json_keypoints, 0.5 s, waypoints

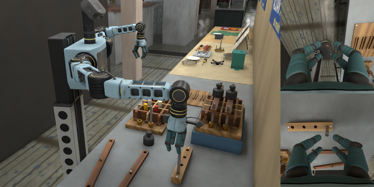R 529 -526 148, -1 0 -100, -28 -96 0, 27, tips 19 -22 131, 19 22 131, -19 22 131, -19 -22 131. L 272 497 217, 0 0 -100, 94 -35 0, 28, tips 18 22 131, 19 -22 131, -19 -22 131, -19 21 131. Base. Camera 488 -1312 693, -11 91 -39, 99 12 0
{"right": {"points": [529.9, -525.9, 267.5, 535.8, -503.0, 147.5, 522.6, -548.6, 147.5], "thumb": [18.6, -22.0, 130.9], "index": [18.6, 21.7, 131.1], "middle": [-18.6, 21.5, 130.6], "ring": [-18.6, -21.7, 130.6]}, "left": {"points": [271.8, 496.7, 337.2, 294.3, 488.9, 217.2, 249.2, 505.6, 217.2], "thumb": [18.5, 22.1, 130.7], "index": [18.6, -22.2, 131.1], "middle": [-18.6, -22.1, 130.9], "ring": [-18.6, 21.4, 130.7]}, "base": [0.0, 0.0, 0.000]}

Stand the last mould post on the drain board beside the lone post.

{"right": {"points": [529.2, -524.6, 234.2, 536.0, -501.8, 114.2, 522.9, -547.1, 114.2], "thumb": [18.6, -21.5, 131.2], "index": [18.6, 22.7, 131.1], "middle": [-18.6, 21.6, 130.5], "ring": [-18.6, -21.8, 130.6]}, "left": {"points": [271.9, 496.9, 337.1, 294.4, 488.9, 217.1, 249.3, 505.7, 217.2], "thumb": [18.5, 22.5, 130.7], "index": [18.6, -21.9, 131.0], "middle": [-18.6, -21.9, 130.8], "ring": [-18.6, 21.6, 130.9]}}
